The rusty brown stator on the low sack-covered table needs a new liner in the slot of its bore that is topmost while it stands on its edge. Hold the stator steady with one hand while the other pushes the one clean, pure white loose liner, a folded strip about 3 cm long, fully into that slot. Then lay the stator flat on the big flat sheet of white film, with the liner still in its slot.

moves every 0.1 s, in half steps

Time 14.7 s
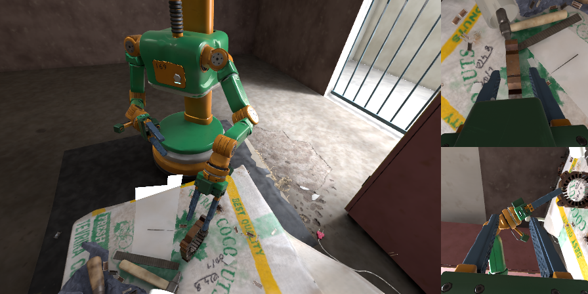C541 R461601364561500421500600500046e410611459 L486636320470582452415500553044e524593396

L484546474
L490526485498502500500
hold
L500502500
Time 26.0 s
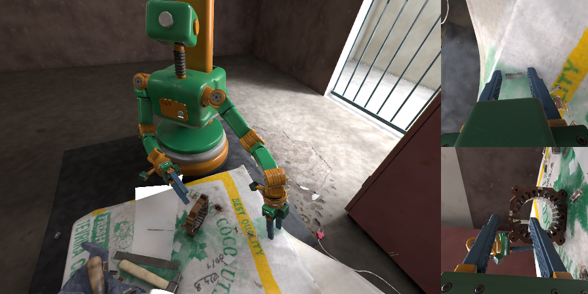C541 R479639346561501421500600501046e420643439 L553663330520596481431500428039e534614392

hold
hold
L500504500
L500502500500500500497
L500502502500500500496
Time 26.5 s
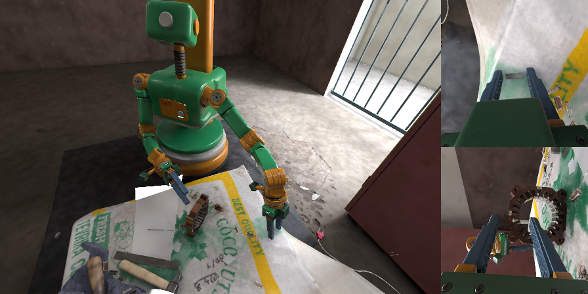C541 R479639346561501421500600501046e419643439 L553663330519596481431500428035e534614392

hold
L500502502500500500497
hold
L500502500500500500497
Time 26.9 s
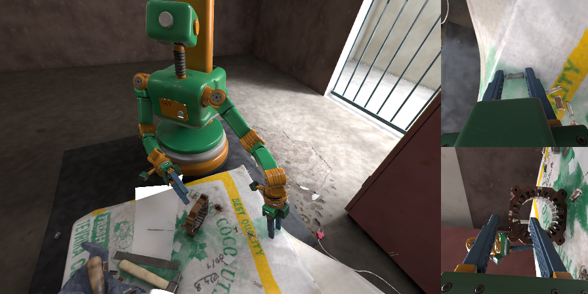C541 R479639346561501421500600501046e419643439 L553663331519596481431500428030e534614392

hold
L498502500500500500497
hold
L500502500500500498497
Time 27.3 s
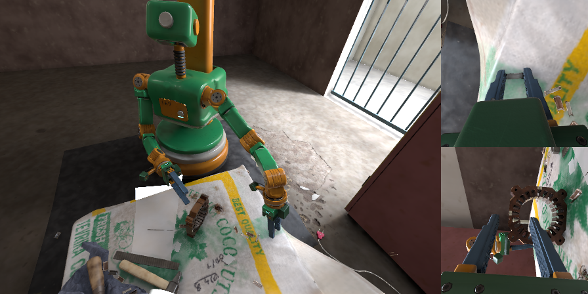C541 R479639346561501421500600501046e419643439 L553663330520596481431500428027e534614392

hold
hold
L500502502500500500496
L500502502500500500508
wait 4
L498494502
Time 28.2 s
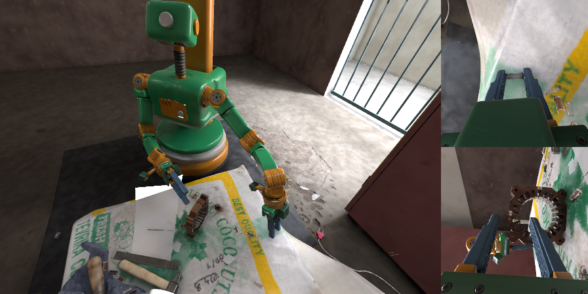C541 R479639346561501421500600501046e419643439 L553663330520596481431500428027e534614392

L496484503500502500500
L491476506498512500500
L487472510498526500500
L482474515500538500500
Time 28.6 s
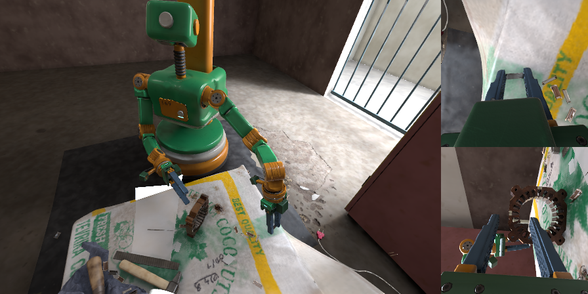C541 R479639346561501421500600501046e419643439 L551658332518596478422500437027e536614394

L478478516500548502500
L474482516500552502500
L473486519500552500500
L471490521502554500500
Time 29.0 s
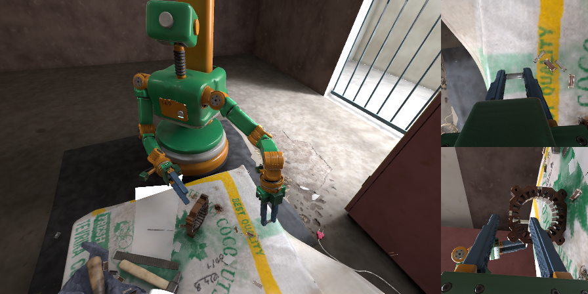C541 R479639346561501421500600501046e419643439 L546655335509596473405500470027e542614399

L471494521502554500500
L469496521500554502500
L469498523500554500500
L469500523500554500500
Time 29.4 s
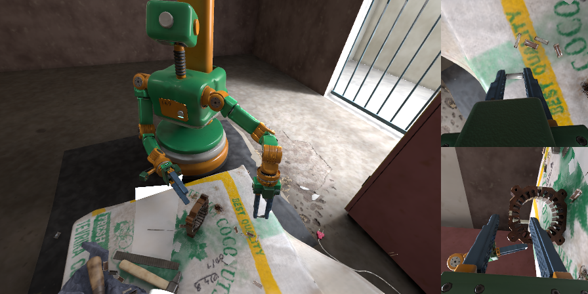C541 R479639346561501421500600501046e419643439 L539654340498596472400501508027e545614404

L469502523502552500500
L469506523502552502500
L471508523500554502500
L473512523500554502500
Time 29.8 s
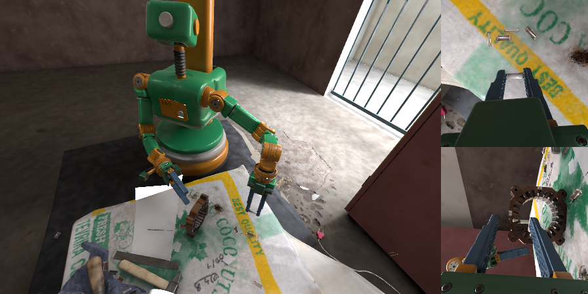C541 R479639346561501421500600501046e419643439 L534655344489596475409500541027e547615407

L473516521500552500500
L475520518500542500500
L480524515500532500500
L488524512500518500500
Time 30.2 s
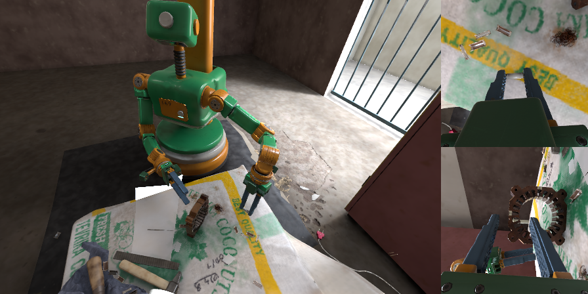C541 R479639346561501421500600501046e419643439 L528659348481596480427500569027e547617408

L493522507
L498518502
L500516500
L500512500500500500500
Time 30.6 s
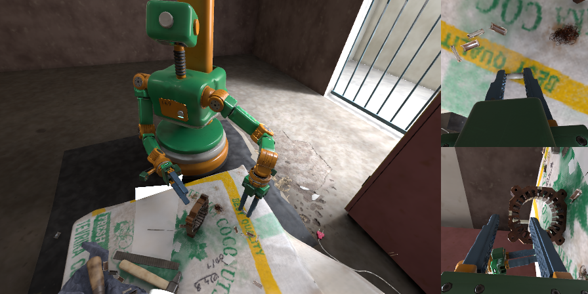C541 R479639346561501421500600501046e419643439 L528663349481596480428500569027e546619409

L500510502
hold
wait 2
L500502500
L500504500
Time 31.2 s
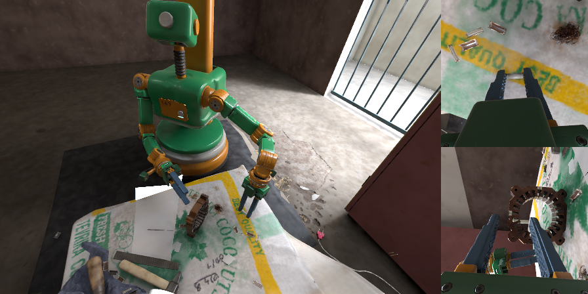C541 R479639346561501421500600501046e419643439 L528664349481596480428500569027e546619410

L500504500
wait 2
L500502500500500500490
L500500500500500500516
hold
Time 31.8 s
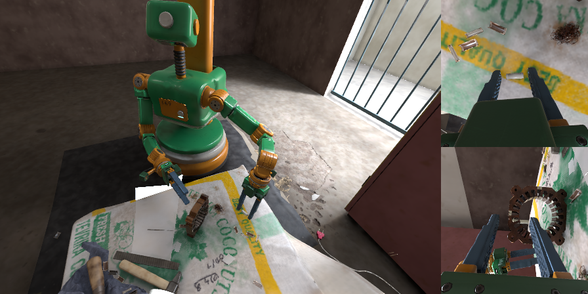C541 R479639346561501421500600501046e419643439 L528664349481596480428500569043e546619409

hold
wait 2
L500492500
L498484500
L498476502
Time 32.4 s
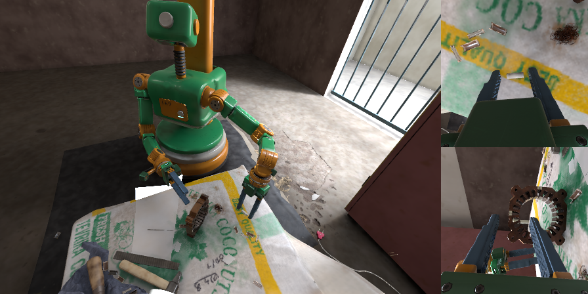C541 R479639346561501421500600501046e419643439 L528662349481596480428500569043e546618409

L500474502500496500500
L498478502506474499500
L497486505510450500500
L497492507512438500500e505480493
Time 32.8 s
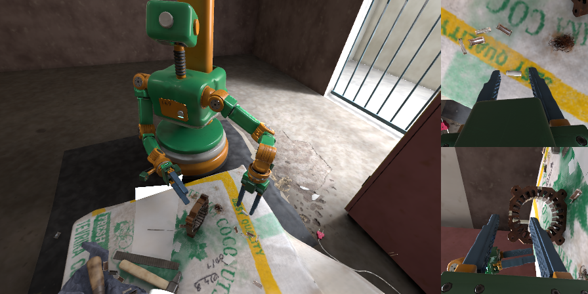C541 R479639346561501421500600501046e419643439 L528658349484597481420498559043e546616408

L497494507512436500500e507472493
L497492507512436500500e506468489
L497492507512436502500e504470489
L497492507511436502500e499474484
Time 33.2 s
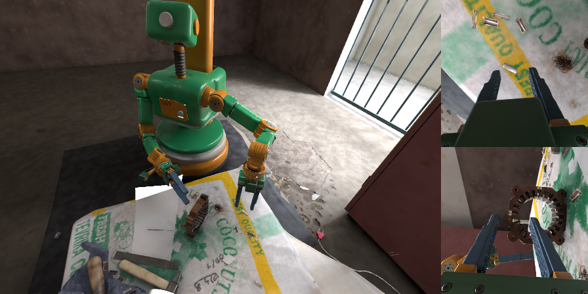C541 R479639346561501421500600501046e419643439 L527656350493599485401495511043e548611406

L495494507512434502487e496482485
L495494509512436502500
L495496509512436502500e491488481
L495502509512436500500e491488483
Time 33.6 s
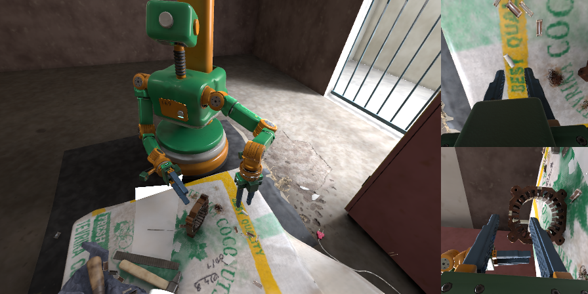C541 R479639346561501421500600501046e419643439 L526654352498600492407496464030e546608402

L497506507512436500500e489492482
L499508504511446502500
L498506502506458501500
L498504502504478499500
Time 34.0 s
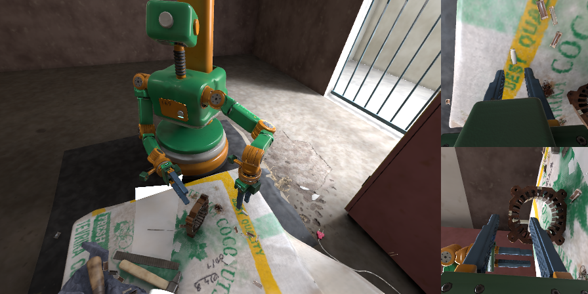C541 R479639346561501421500600501046e420643439 L526655353500600500428500430030e544608399

hold
hold
R507502493 L502510500498500500487
R516502487 L502520498
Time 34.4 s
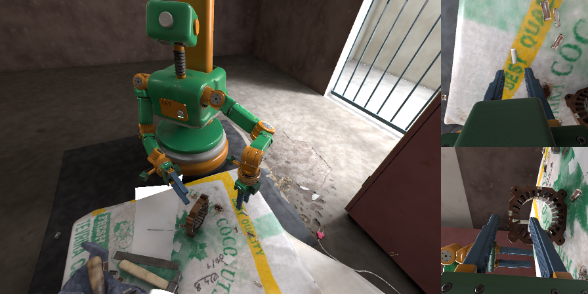C541 R480639346561501421500600501046e420642439 L526656353500600500431500428021e543608399

R525502480 L502528498500502500500
R530502475500498498500 L500532498
R536504474 L500530498
R530508473 L500522500498502500500
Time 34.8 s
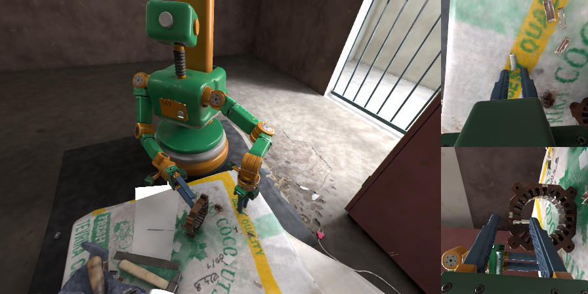C541 R486639341561500421501600500046e420636430 L526662352500600501430500428017e543610399

R522510472 L500512502
R514506475 L500504500
R506502485
hold
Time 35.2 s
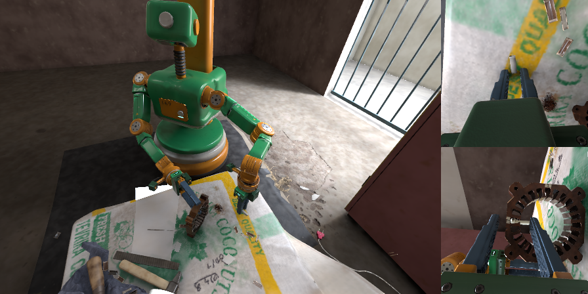C541 R489639336561499421501600499046e422627422 L526664352500600500429500429017e543611400

hold
R500502498500500502460
R500502500500500500460
R502502500500500500460
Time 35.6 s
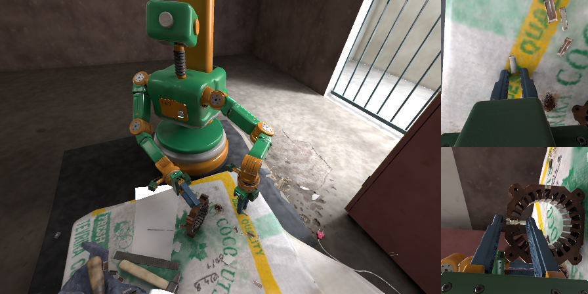C541 R489639336561500421500600500024e422627422 L526664352500600500429500429017e543611400

R500502500500500500475
hold
hold
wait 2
R500504498
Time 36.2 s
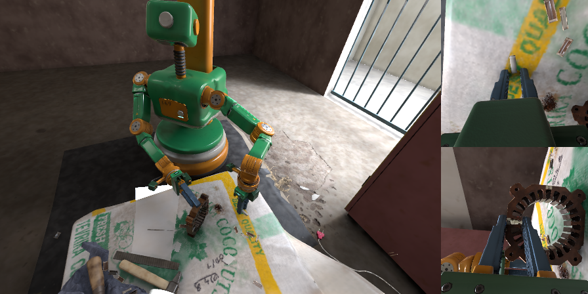C541 R489639336561500421500600499023e422627422 L526664352500600500430500429017e543611400

hold
hold
L500504500
hold
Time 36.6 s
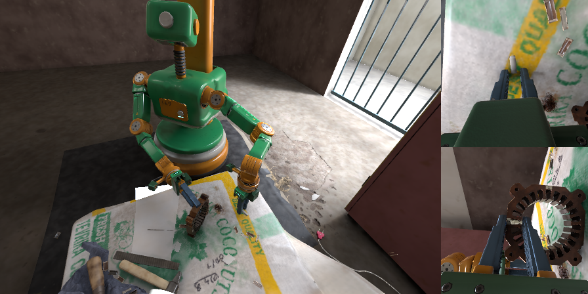C541 R489639336561500421500600499023e422627422 L526664352500600500429500429017e543611400

L500504502
hold
hold
R500504498 L500504500
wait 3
R500504498500500500500 L502502498
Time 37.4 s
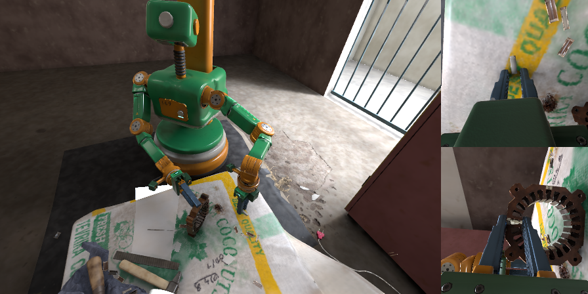C541 R489639336561500421500600499023e422627422 L526664352500600500430500429017e543611400

hold
L502504500
hold
L500504500500500500497
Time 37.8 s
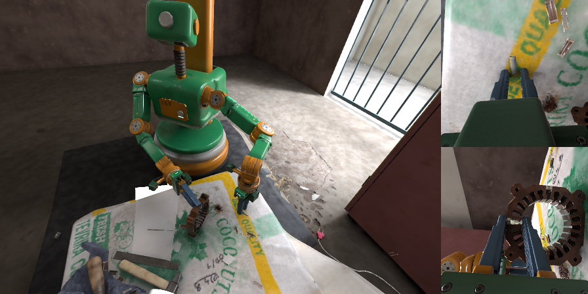C541 R489639337562499421500600499023e422627422 L526664352500600500429500429017e543611400

L500504500500500500496
hold
L500504500500500498497
hold
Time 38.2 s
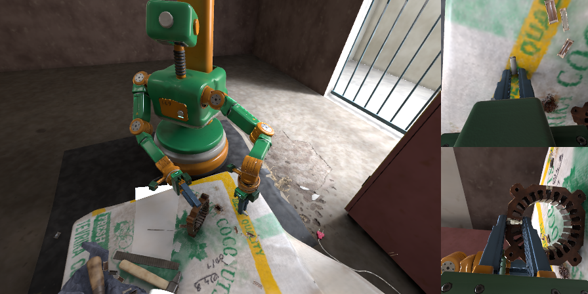C541 R489639337562499421500600499023e422627422 L526664352500600500429500429011e543611399

L500504502500500500497
hold
hold
hold
hold
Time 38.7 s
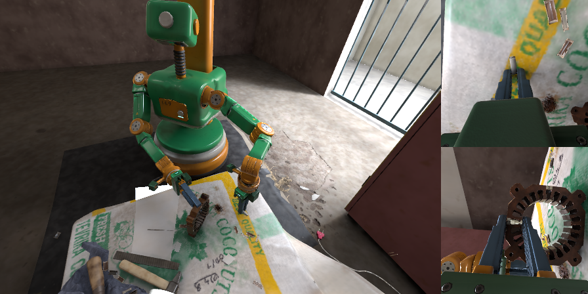C541 R489639336562499421500600499023e422627422 L526664352500600500429500429008e543611400

L500484502500498500496
L500466502
L500460500500500500500
L498464500500502498508
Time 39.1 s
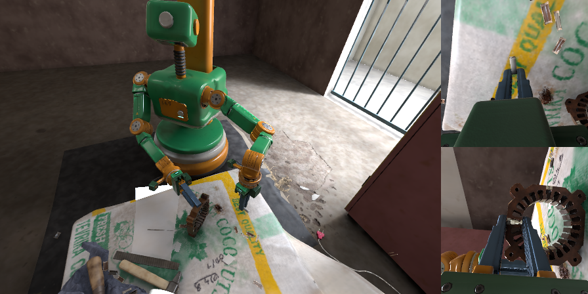C541 R489639336562499421500600499023e422627422 L526658352500600500430500429007e543609399

L498468500494510491500
L500472500489520483500
L502476498484532474500
L504476497478540465500
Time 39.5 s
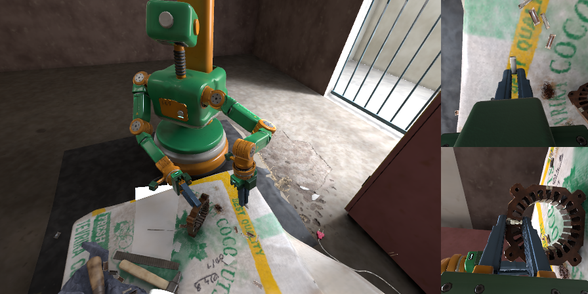C541 R489639336562499421500600499023e422627422 L526652351511599491421503439008e544607399

L503478493476544461508
L500480490476544463500
L498482486476544463500
L496482485476544463500
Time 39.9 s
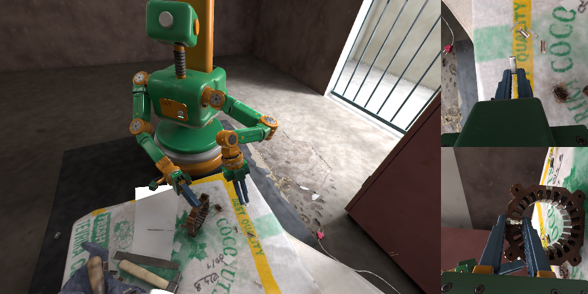C541 R489639336562499421500600499023e422627422 L526647349532587462407520469008e546605402

L493484481476544463500
L492488477476544463500
L490490475476544463500
L488490474476544463500
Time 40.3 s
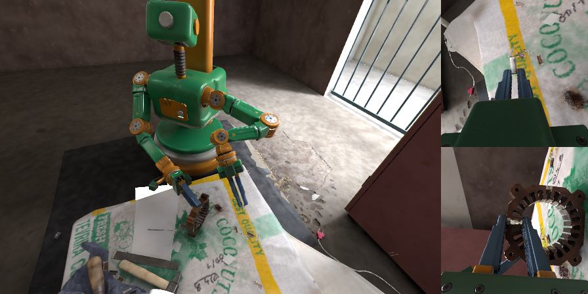C541 R489639336562499421500600499023e422627422 L524644344536569437409542493008e548603404

L484492474476544463500
L481492473474544462500
L479492473474544462500
L479494473474544462500
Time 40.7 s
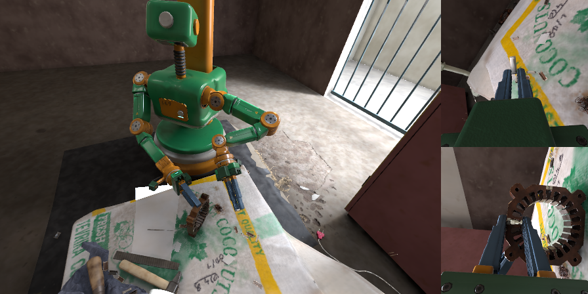C541 R489639336562499421500600499023e422627422 L521643339529548417423563509008e549603406

L477494473474544464500
L476494474474544464500
L474494478476544461500
L471494480476546461500
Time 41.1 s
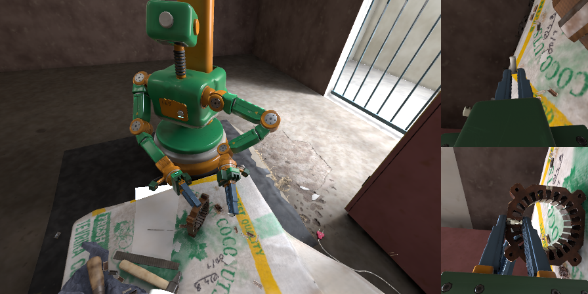C541 R489639336562499421500600499023e422627422 L515641333506523403451585517008e551602408

L469494481474544462500
L467494483474544462500
L464492488474544464500
L462492492476544463500
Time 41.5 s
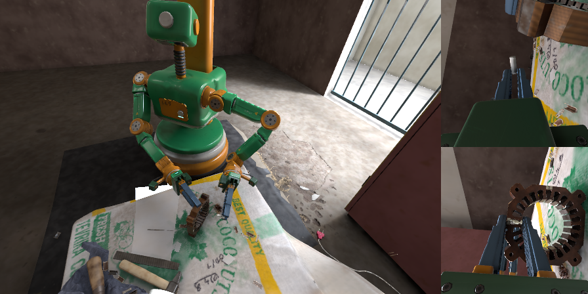C541 R489639336562499421500600499023e422627422 L508640330478506403480597511008e551602409

L463492496476542465500
L464494500479538467500
L470498505487522480500
L477500506
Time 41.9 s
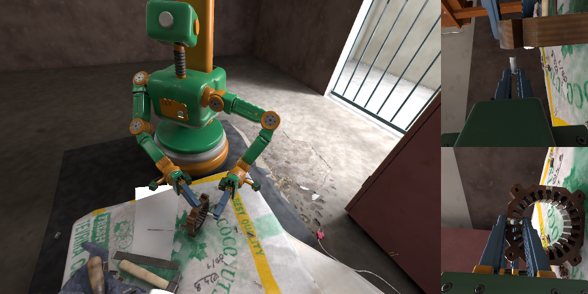C541 R489639336562499421500600499023e422627422 L501639331458500409500600500008e551602409

hold
L496500503500502500500
hold
hold
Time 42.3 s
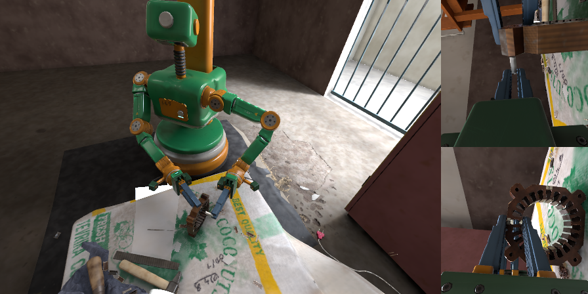C541 R489639336562499421500600499023e422627422 L500639331457500410500600501008e551602409

L497504505
L491508509
L488510512
L485506510
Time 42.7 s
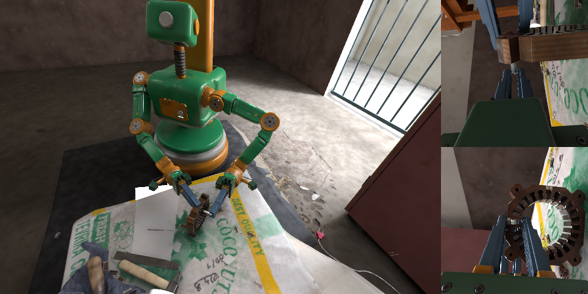C541 R489639336562499421500600499023e422627422 L498640333458500409500600500008e551603409

L489504506
hold
hold
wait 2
L501500504
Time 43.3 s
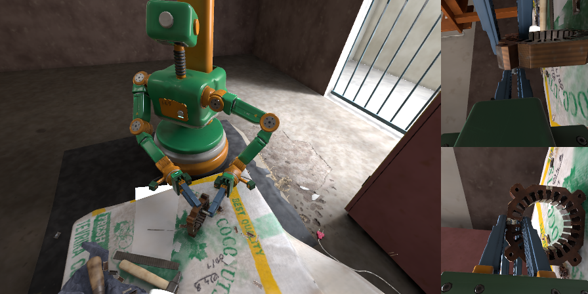C541 R489639336562499421500600499023e422627422 L497640333457500410499600500008e551604409

L503500506
L503500504
L500500502
hold
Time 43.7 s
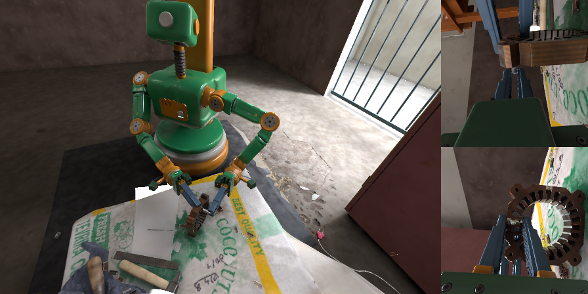C541 R489639336562499421500600499023e422627422 L498640334457500410500600501008e551603409

hold
L496502501
L492502503
L489502506
L487502506
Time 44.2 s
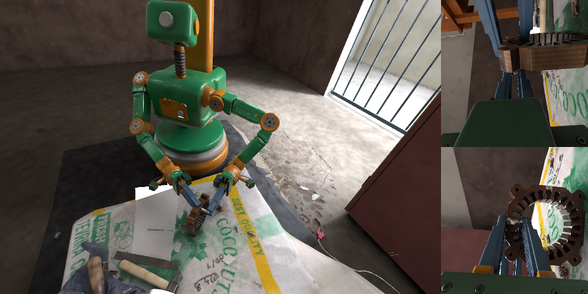C541 R489639336562499421500600499023e422627422 L496640335457500410499600501008e551604409

L485502506
L485502508
L485502506
L489502506
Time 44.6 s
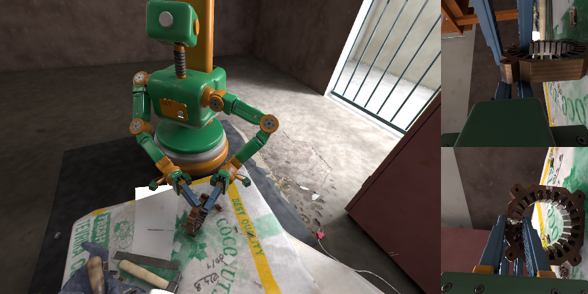C541 R489639336562499421500600499023e422627422 L493640336457500410499600500008e550606409

hold
hold
hold
L500502500500498500514
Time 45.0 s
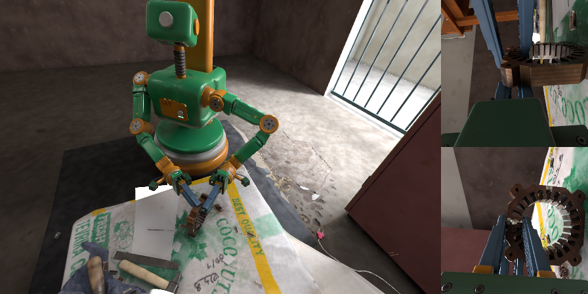C541 R489639336562499421500600499023e422627422 L492640337457500410500600500008e550606409

hold
hold
hold
L506500497
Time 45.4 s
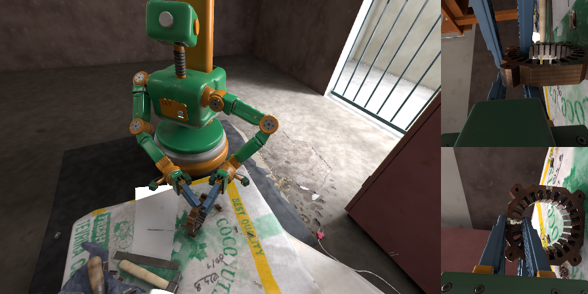C541 R489639336562499421500600499023e422627422 L492640336458500409499600501022e550606409

L519500491
L520500489500500500478
L510502488
L499502494
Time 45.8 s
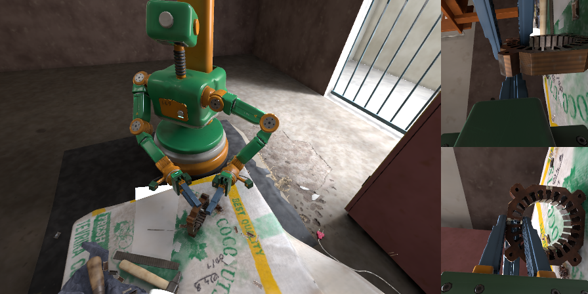C541 R489639336562499421500600499023e422627422 L495640334458500409499600501000e551605409

L492502501
L487500506
L487500506
L490502504
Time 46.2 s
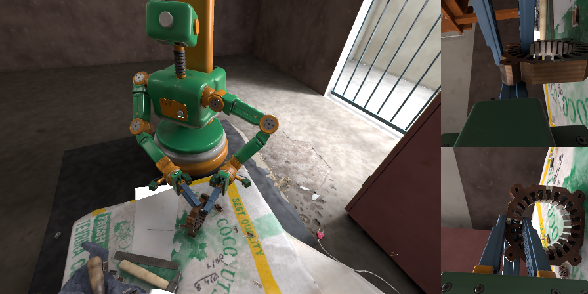C541 R489639336562499421500600499023e422627422 L493640335458500409499600501000e550606409

L494502503
hold
hold
hold
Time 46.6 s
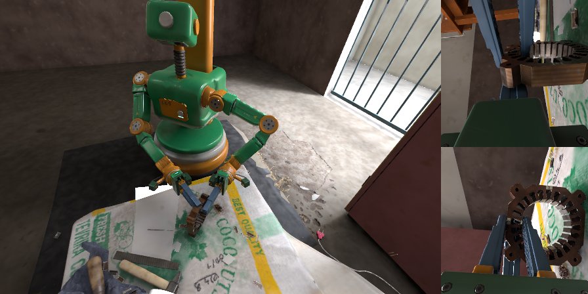C541 R489639336562499421500600499023e422627422 L493640335458500409499600501000e550606409

R497504496502500500523
hold
hold
L500500500
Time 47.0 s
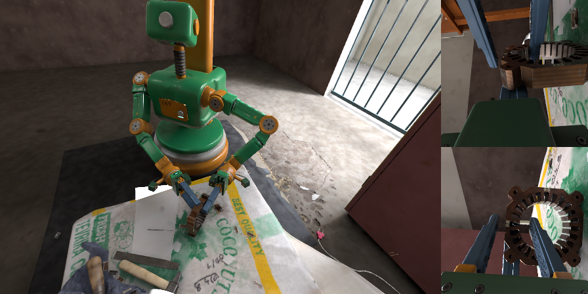C541 R489640336562500421500600500046e422627422 L493640335458500409499600501000e550606409

L504500497
R500502500 L510500496
R495502507 L515498494507496503500
R485502519 L520496489518486509500
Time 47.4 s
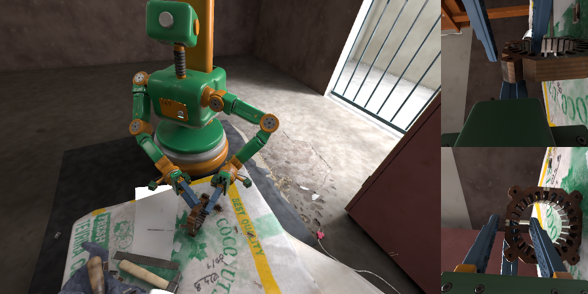C541 R488640337562500421500600500046e421628423 L495640334460503408498600504000e551605409

R476500526e471540531 L520492489527480516500
R472496531496500499500e459526523 L517492491531478515500
R475498532e451508510 L511490494529480516500
R471500537e440498507 L509488494531478517500
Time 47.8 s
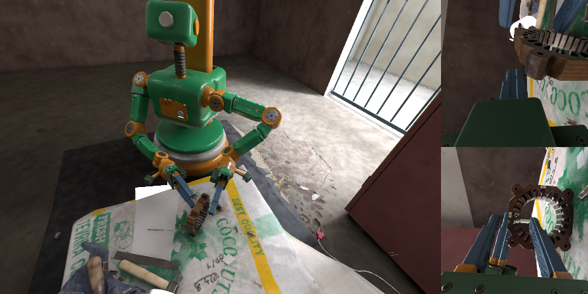C541 R483639344561499421500600499046e413634428 L498638332473519406484596524000e551598408

R454500554e417494515 L509484492536474521500
R432500572e398492531 L507480495544468523540
R419498578502498500500e394490545 L500480500549466527540
R416492572 L493482505549466529540
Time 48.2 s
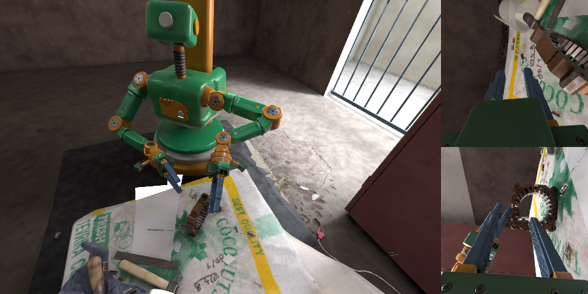C541 R471639356561500421500600500046e394632434 L499633331487542410464583543028e551597407

R412490569 L483488509549466529522e464560449
R409488563498500500500 L478492512551468528500e443556432
R408486559 L472496513551470528500
R411484555 L472500515547470527500
